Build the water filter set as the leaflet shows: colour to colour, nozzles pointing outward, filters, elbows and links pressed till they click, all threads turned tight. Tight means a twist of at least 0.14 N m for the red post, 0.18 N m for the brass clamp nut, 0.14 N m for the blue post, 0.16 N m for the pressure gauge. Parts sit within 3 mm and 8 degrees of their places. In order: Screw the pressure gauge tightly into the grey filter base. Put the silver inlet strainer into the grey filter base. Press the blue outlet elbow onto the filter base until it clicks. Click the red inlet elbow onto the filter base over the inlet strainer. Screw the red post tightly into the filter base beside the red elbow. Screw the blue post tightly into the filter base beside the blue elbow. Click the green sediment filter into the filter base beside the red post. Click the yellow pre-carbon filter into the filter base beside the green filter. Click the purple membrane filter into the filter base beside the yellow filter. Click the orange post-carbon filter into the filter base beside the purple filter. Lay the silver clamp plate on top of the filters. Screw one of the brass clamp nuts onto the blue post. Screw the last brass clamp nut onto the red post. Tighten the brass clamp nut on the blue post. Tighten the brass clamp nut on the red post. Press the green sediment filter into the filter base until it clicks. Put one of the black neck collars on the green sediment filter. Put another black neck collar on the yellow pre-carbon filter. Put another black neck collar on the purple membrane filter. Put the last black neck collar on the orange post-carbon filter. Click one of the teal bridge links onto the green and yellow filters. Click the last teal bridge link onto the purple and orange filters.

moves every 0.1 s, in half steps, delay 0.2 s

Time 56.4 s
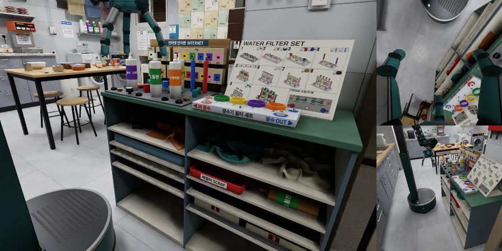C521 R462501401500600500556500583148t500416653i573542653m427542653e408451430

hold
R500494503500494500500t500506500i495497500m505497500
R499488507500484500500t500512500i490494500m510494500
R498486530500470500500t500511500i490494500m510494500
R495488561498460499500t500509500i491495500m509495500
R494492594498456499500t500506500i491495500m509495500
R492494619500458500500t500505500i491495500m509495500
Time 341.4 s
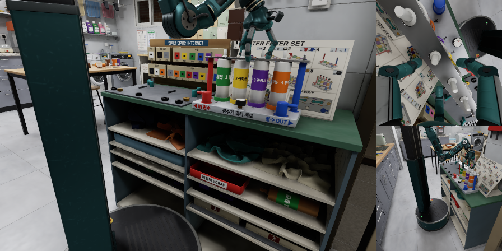C521 R559506447499600497400499507081t500451653i542524652m458524652e494481419

R476444514500496500500
R450452533500488500500
R419472550500478500500
R396494561500472502500t500505500i496498500m504498500
R387506564500470502500t500510500i491495500m509495500
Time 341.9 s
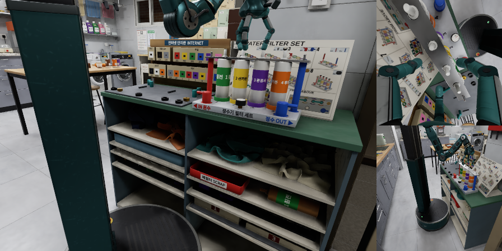C521 R553495450501600500400501503080t500451653i542524652m458524652e494480422

R387512564500470502500t500512500i490494500m510494500
R389520564500470502500t500512500i490494500m511494500
R389524562502470502500t500501500i499499500m502499500
R390530560502470502500t500506498i492496498m508496498
R388534558502472502500t500504500i497498500m503498500
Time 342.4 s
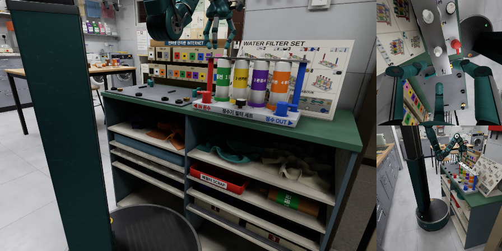C521 R525496467501600499403501477057t500464653i532519652m468518653e481483422

R388540556500474502500i496498500m504498500
R388542556500474502500t500501500
R391544554502474502500t500507498i490494497m510494497
R391546554502474502500t500501500i500500501m501500500
R391548552502472502500t500505499i494497498m506496498
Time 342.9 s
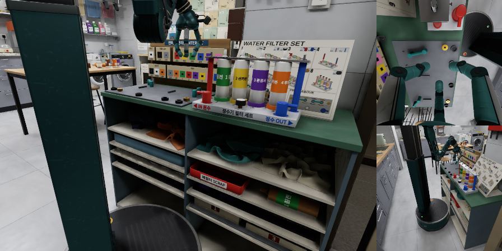C521 R496505482501600499412500453046t500469652i527516652m473515652e472485420

R389548552502472500500t500497501i503502501m495503501
R389548552502470502500m496502501
R389548552500468502500
R389548550500466502500i502501501
R389546550502462502500
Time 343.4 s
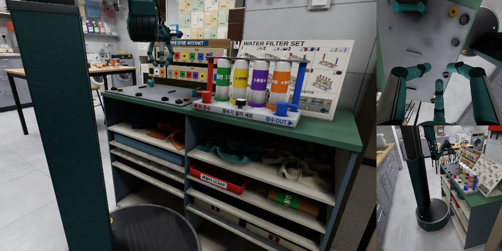C521 R467517495501600500426500432040t500471652i524514652m476514652e465484423

R387544550502460502500
R385544549502456502500
R385542549502454502500
R392540546502452502500
R403536542502454502500
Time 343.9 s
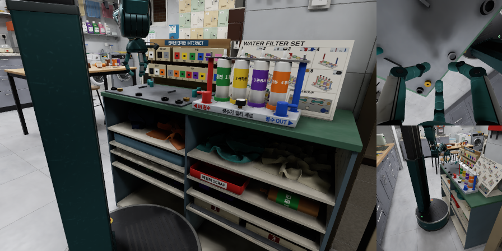C521 R438529507501600499454500411044t500470652i526515652m474515652e456480432

R420532534502462502500
R446528524502472502500
R470522514502480502500
R489510506
hold
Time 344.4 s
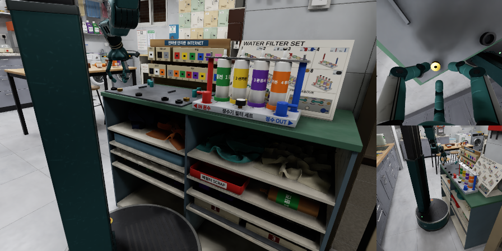C521 R415538517501600500489500401044t500470652i526515652m474515652e446473443

hold
hold
hold
hold
hold
R498518500
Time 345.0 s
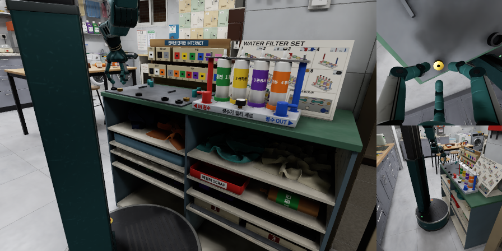C521 R413540518500600500493500400044t500470652i526515652m474515652e445472444

R494536501498500500500
R496542501
R498538502t500502500i498499500m502499500
R500530500t500504500i496498500m504498500
R500518500t500504500i496498500
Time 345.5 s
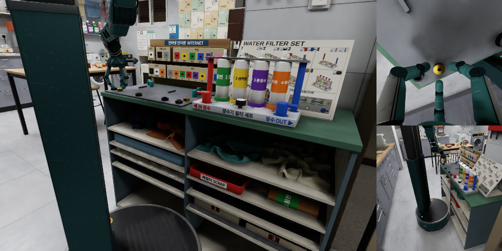C521 R412546518500600499493499400044t500470652i526515652m474515652e444470446

Rt500504500i496497500m504498500
Rt500504500i496498500m504498500
Rt500504500i496498500m504498500
Rt500504500i496497500m504498500
Rt500504500i495497500m504498500
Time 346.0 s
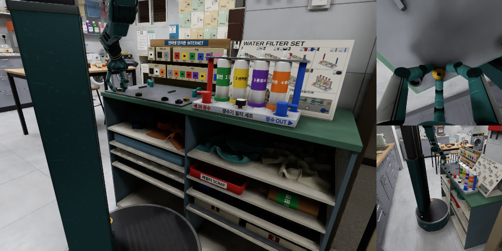C521 R413549518500600499493499400032t500476652i522513653m479512652e443469447

Rt500504500m504498500
Rt500499500i494497499m500500501
R498504502i494496499m499500500
hold
Ri494496499
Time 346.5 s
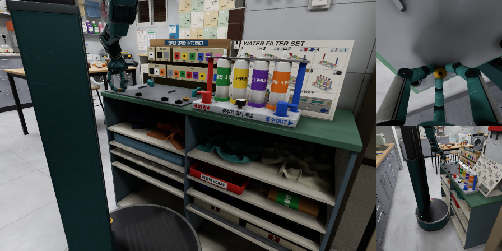C521 R413549518501600499493499400026t500479652i520512653m483510653e443469447

Ri493496499
hold
Ri493496499
Ri492495498
Rt500506498i489494495m508496497
Rt500515494i478487487m519489490
Rt500522489i471483479m528484482
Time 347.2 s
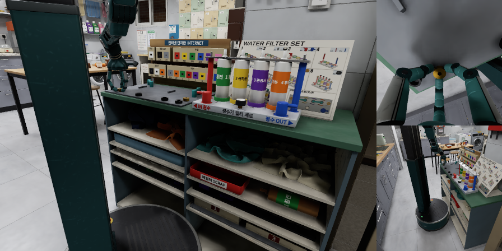C521 R413549518501600499493499400026t500478652i517510654m482511653e443469447

Rt500521488i470483478m528484480
Rm527484481
Rt500520489i471483479
hold
R498498498
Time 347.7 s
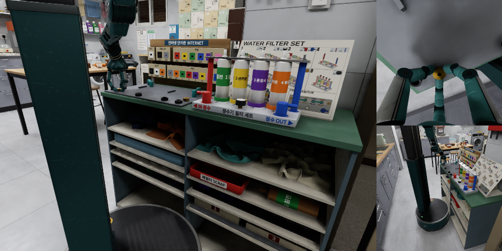C521 R412549518500600499493499400020t500481651i516509653m484509652e443469447

R498484498
R500470490502496500500t500516492i475486484m523487486
R496466463502492500500t500513494i479488487m520490489
R491468430500490500500t500514494i477487486m520489488
R487468399t500516492i475486483m523488485
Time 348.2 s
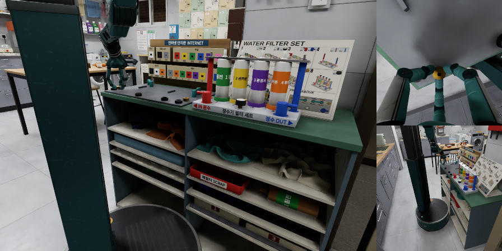C521 R412546516500600500494500400021t500481651i516509653m484509652e444471445

R486470382500502500500t500519490i472484481m526486483
R485472374t500521489i471483479m528485481
R485474374498506500500m527485481
R485478374t500520489m527485481
R487480373m527486481
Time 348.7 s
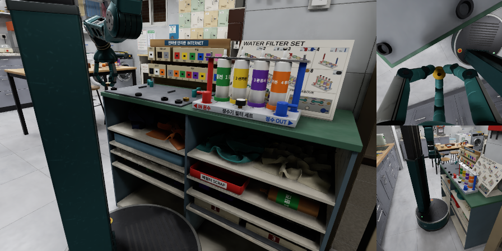C521 R409538488500600501496501400020t500481651i516509653m484509652e451482423

R489482371m527486482
R491484373498498500500m527486482
R492490404498496500500m527486482
R495496453m527486482
Rm527486482
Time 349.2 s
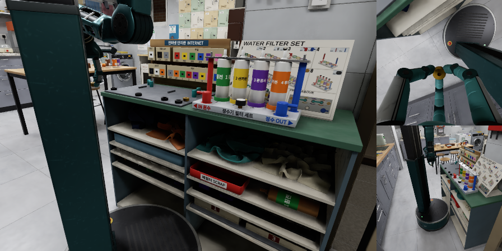C521 R406533455500600501496501400020t500481651i516509653m484509651e461486408

Rm527486482
Rm527486482
Rm527486482
R500496500m528486482
R500488500m528487482e502488500
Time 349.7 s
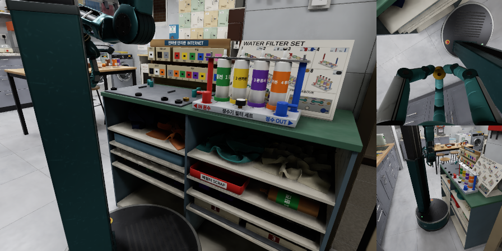C521 R405532452500600500497500400020t500481651i516509653m484509651e463486406

R500472500m528487482e502472498
R500458500m528487482e502460498
R500446500t500519490i471484480m527487482e500456500
R500446500t500513494i478488487m520491489e500456500
R500452500i478488487m520492489e500456500
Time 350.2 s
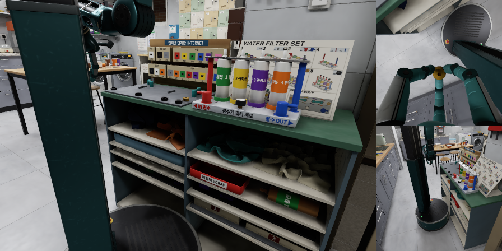C521 R405526452500600500497500400020t500481651i516509653m484509651e463481406

R500458500m520492489e502456500
R500460500i478488486m521492488e502456498
R500468500i478488486m521492488e504456499
R500484500i478488486m521492488e504472499
Rm521492488
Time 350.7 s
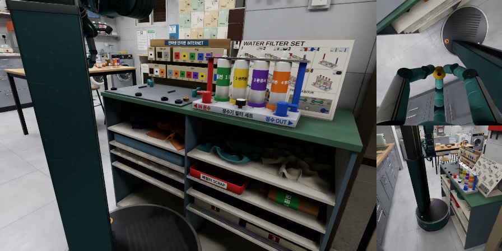C521 R405513452500600500497500400021t500481651i516509653m484509652e463469406

Rm521492488
Rm521492488
Rm521492488
R500498500m521492488
R504494503502508502500m521492488
R507488507503518505500m521492488
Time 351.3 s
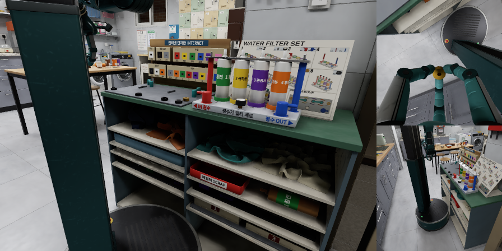C521 R406513452500600500497500400021t500481651i516509653m484509652e463466406

R520488515505532507500m521492488
R532492527505544509500m521492488
R547498539506554511500m521492488
R557500549508562511500t501515492i476487485m523492487
R564502556508564511500i476487485m523492487
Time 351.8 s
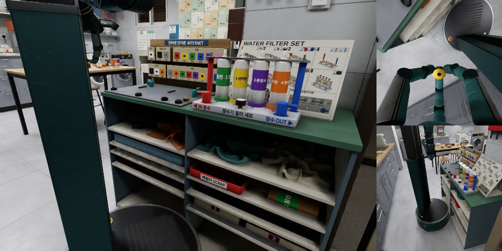C521 R410510457495600504471502404021t500481651i516509653m484509652e464466406

R568502559508566511500t501517491i474486482m525490485
R572504561508566511500t501519490i471484480m528489483
R574504562510564512500t501520490i470483479m529488482
R575504562511564510500i470484479m529488482
R576504560509564509500m529488482
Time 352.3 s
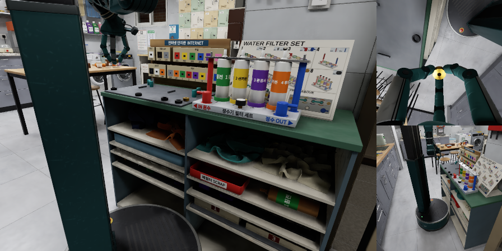C521 R428511472489598516422502437020t500481651i516509653m484509651e466466406

R576504560508566511500m529488482
R578504558510566512500i470484479m529488482
R578502556510564512500i470484479m529488482
R579502553510564514500t501520489i470484479m529489482
R580502549510564516500t501520489i470484479m529489482
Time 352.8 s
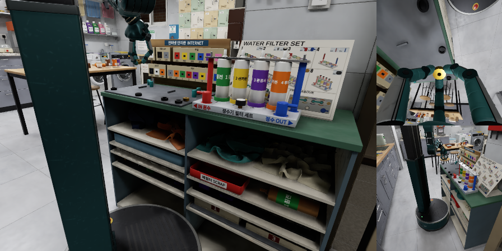C521 R448512489492595530401495491020t500481651i516509653m484509651e465466411

R580500547510564516500i470484479m529489482
R580498545510564516500t501520490i470484479m529489482
R580498543510562516500t501520490m529489482
R581498537510562516500t501520490m529489482
R582498535511564518500t501520490i470484479m529489482
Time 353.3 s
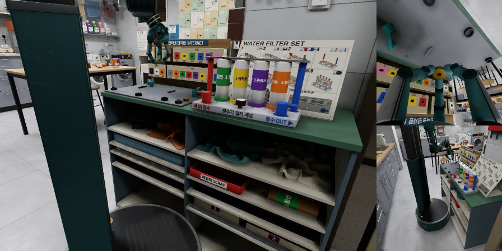C521 R469513501499591541414479546020t500481651i516509653m484509651e465464420

R581496528511564520500t501517491i473485482m526490484
R581494527511562520500t501520490i470484479m529489482
R582494521511562520500t501518490i471484479m527490483
R580492516511562520500t501519490i471484479m528490483
R581490512511560522500t501516492i473486483m525491486
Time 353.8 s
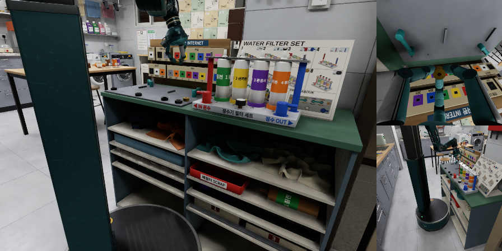C521 R491512510509587548457460581020t500481651i516509653m484509651e471462431

R582490508513560522500t501518490i471484479m528490483
R581490502513562522500t501518490i470484479m528490483
R579490498513562522500t501513494i477487485m521494489
R578488490513560522500t501514494i476487485m523493488
R579488486513560522500t501514493i475487484m523493488
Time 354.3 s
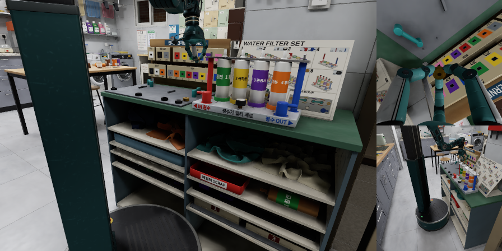C521 R513510512519585549515448584020t500481651i516509653m484509651e480458437

R578486480513560522500t501513494i476487485m521494489
R579484476513562522500t501513494i476487485m521494489
R576486465512562524500t501513494i476487485m521494489
R575486459512560524500t501514494i477487485m522494489
R572484452511560522500t501514494m522494489
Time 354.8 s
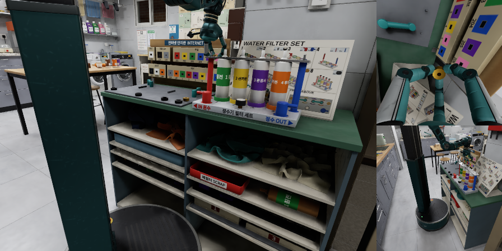C521 R534506507528585545566449555021t500480651i516509653m484509652e491456437

R571482446509562522500t501514494m522494489
R569480436509562522500t501514493i476487485m521494489
R570480428509562522500t501514493i476487485m521494489
R567482421507562521500t501514493i476487485m521494489
R566480415505562521500t501516492i474486483m524493487
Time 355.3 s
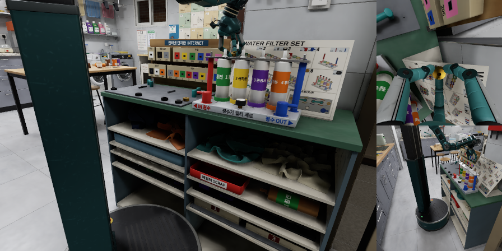C521 R553502493533587536593463505021t500480652i516509653m484509652e500455431

R565478409505562521500t501518491i471484480m527491485
R563478404505564521500t501520489i469483477m529490482
R560480398503564521500t501520489i469483477m529490482
R559480394501562520500t501520489m529490482
R557480389501562522500i471484479m529490482
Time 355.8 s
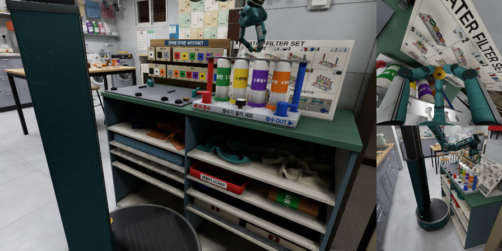C521 R570497469532592521585482451020t500481651i516509653m484509651e507455422

R558480387499562522500t501519490m529490483
R556482385498560524500t501519490i471484479m529490482
R554484387498558526500t501518491i471484481m528491484
R548492398496554528500t501512494i478488486m521495489
R542502413494544527500t501515493i475486484m524493487
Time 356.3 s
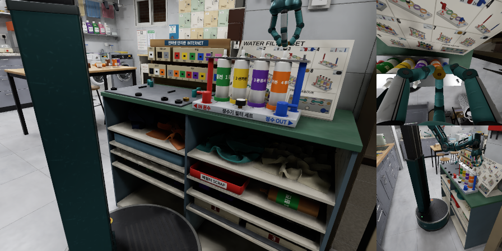C521 R584492439519598507548497412020t500481651i516509653m484509651e517451411

R527516443495528521500t501517491i470484479m527492485
R512526472496514514500t501519490i468483477m529490483
R503522492499506506500t501518491i470483478m528491484
R500508500500502502500t501516492i474486482m525493486
Rt501513494i478488486m521495489
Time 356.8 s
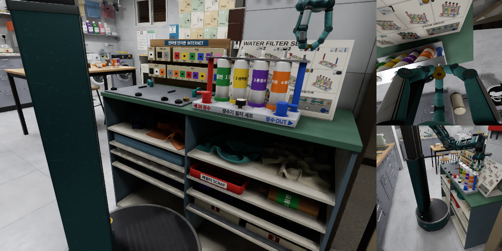C521 R591495422500600500521500402020t500481651i516509653m484509651e529442404

Rt501513494i476487485m521495489
R500500500t501513494i475487484m521495489
Rt501513494i475487484m522495489
Rt501513494i475487484m522495489
Rt501513494i475487484m522495489
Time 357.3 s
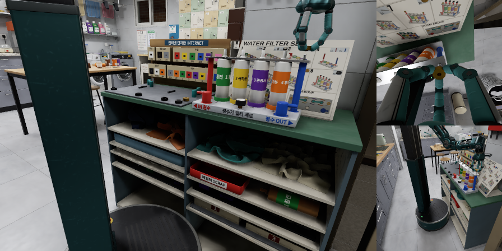C521 R591495422500600500521500402021t500481651i516509653m484509651e529442404

Rt501513494i475487484m522495489
Rt501513494i475487484m522495489
R500500500t501513494i475487484m522495489
R500504498t501513494i475487484m522495489
R500510498t501513494i475487484m522496489
R500512498t501513494i475487484m522496489
R502514498t501513494i475487484m522496489
R502514500t501513494i475487484m522496489
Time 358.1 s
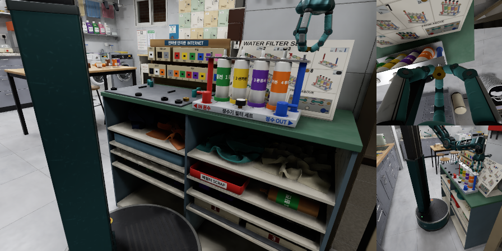C521 R591497422500600500521500402021t500481651i516509653m484509651e529442404

R500516500t501513494i475487484m522496489
R500516500t501513494i475487484m522496489
R500516500t501513494i475487484m522496489
R500508500t501513494i475487484m522496489
Rt501515493i473486482m525494487
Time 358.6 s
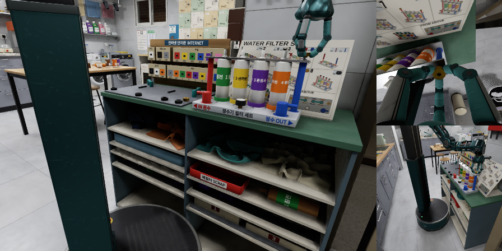C521 R591501422500600500521500402021t500481651i515509653m484509651e529441404

Rt501517491i471484479m527492485
Rt501520490i468483477m530491483
Rt501519490i469483478m530491483
Rt501519490i472485481m530491483
Rt501519490i471485481m530491483
Rt501519490i471485481m529491483
R500506502500502500500t501519490i471485481m529491483
R500506500500532500500t501519490i471485480m529491482
R500504500500572500500t501519490i471485480m529491482
